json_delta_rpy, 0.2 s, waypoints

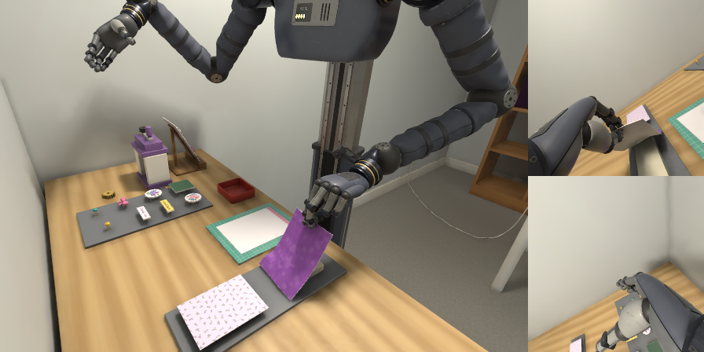R 458 -377 427, 41 78 -47, 69 -61 -39, 96, tips 15 -12 123, 21 106 124, 4 106 125, -13 107 122, -28 104 102. L 363 190 132, 56 -13 -82, -80 17 -57, 0, tips 15 -41 123, 23 -52 125, 6 -55 124, -10 -40 59, -21 -39 53. Base. Camera 798 428 477, -68 -58 -45, -66 75 2

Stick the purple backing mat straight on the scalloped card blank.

{"right": {"position": {"x": 1.0, "y": 1.1, "z": 0.4}}, "left": {"position": {"x": 11.5, "y": -56.0, "z": 39.4}, "rotation": {"roll": -0.4, "pitch": 0.4, "yaw": -0.2}, "thumb": {"thumb_x": 1.3, "thumb_y": -9.2, "thumb_z": -3.2}, "index": {"index_x": -1.7, "index_y": 6.5, "index_z": -2.7}, "middle": {"middle_x": -0.8, "middle_y": 3.9, "middle_z": -1.7}, "ring": {"ring_x": 0.0, "ring_y": -1.0, "ring_z": -1.7}, "little": {"little_x": 0.0, "little_y": -1.0, "little_z": -1.6}}, "base": {"forward": -0.3, "left": 0.0, "turn_left": 0.0}}
